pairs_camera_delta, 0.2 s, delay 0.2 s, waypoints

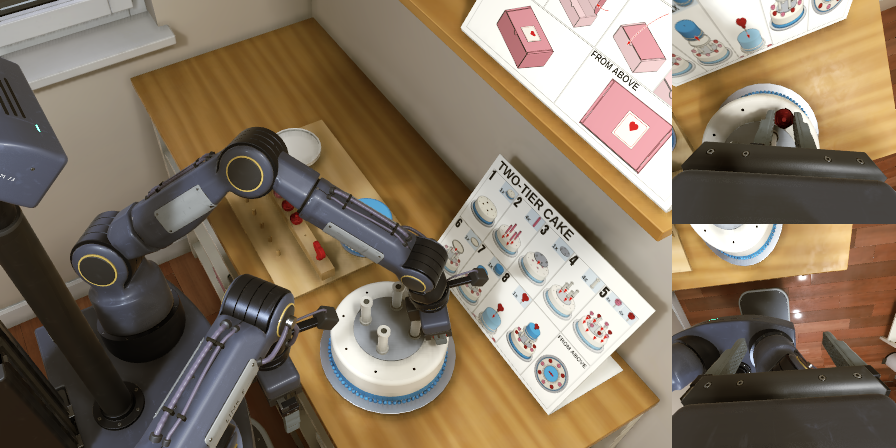R -90 238 968, 1 62 79, 47 69 -55, 110. L 192 198 1243, 24 59 77, 7 78 -62, 26. Base. Camera 1238, -1 -62 -78

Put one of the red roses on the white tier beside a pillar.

R: position x=+0 y=-1 z=+0 rotation rx=-0.2 ry=+0.0 rz=+0.0 | L: position x=+1 y=+13 z=+16 grip=-2 | base forward=+0 left=+0 turn_left=+0.0
